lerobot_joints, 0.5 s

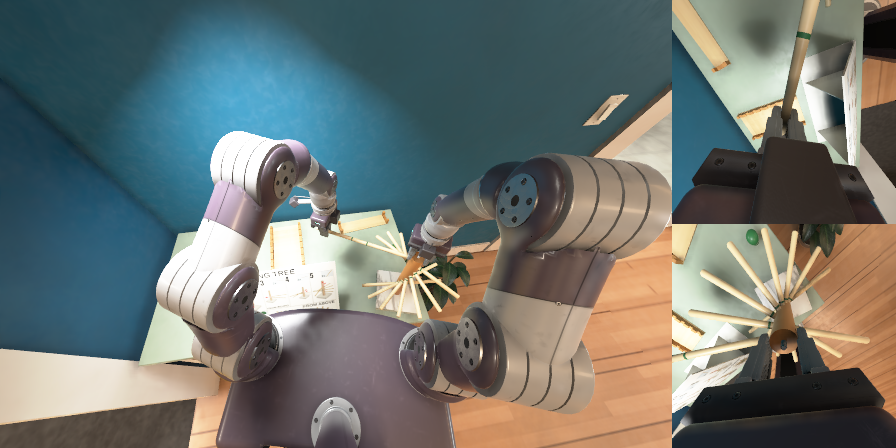R joints 6 -3 33 120 0 30 -166, 330 -217 331, 1 0 -100, -33 -94 0, 37. L joints -18 16 32 95 0 37 -88, 417 71 304, -1 0 -100, -96 28 1, 11. Torso joints 808. Base. Camera 14 5 933, 57 4 -82, 8 -100 0
{"right_j1.pos": 5.7, "right_j2.pos": -2.9, "right_j3.pos": 32.6, "right_j4.pos": 119.8, "right_j5.pos": -0.3, "right_j6.pos": 30.1, "right_j7.pos": -165.9, "right_grip.pos": 39, "left_j1.pos": -18.2, "left_j2.pos": 16.1, "left_j3.pos": 32.2, "left_j4.pos": 94.6, "left_j5.pos": 0.1, "left_j6.pos": 37.5, "left_j7.pos": -88.5, "left_grip.pos": 11, "t1.pos": 808.0, "forward.pos": 0.0, "left.pos": 0.0, "turn_left.pos": 0.0}

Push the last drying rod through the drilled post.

{"right_j1.pos": 5.6, "right_j2.pos": -2.8, "right_j3.pos": 32.5, "right_j4.pos": 119.7, "right_j5.pos": -0.3, "right_j6.pos": 30.2, "right_j7.pos": -165.9, "right_grip.pos": 28, "left_j1.pos": -19.7, "left_j2.pos": 16.1, "left_j3.pos": 32.3, "left_j4.pos": 94.7, "left_j5.pos": 0.2, "left_j6.pos": 37.3, "left_j7.pos": -87.0, "left_grip.pos": 0, "t1.pos": 808.0, "forward.pos": 0.1, "left.pos": 0.0, "turn_left.pos": 0.0}
